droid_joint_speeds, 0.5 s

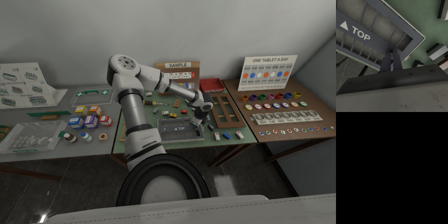R joints -24 107 114 122 87 62 -141, 583 -202 41, 0 1 -100, 74 -68 -1, 8. Torso joints 665. Base. Head -4 53. Camera 244 -5 648, 61 -5 -79, -8 -100 0

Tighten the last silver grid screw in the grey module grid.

[-0.03, -0.04, -0.03, 0.00, 0.03, 0.03, 2.21, 1.00, 0.000, 0.000, 0.000, 0.000, 0.00, 0.00]
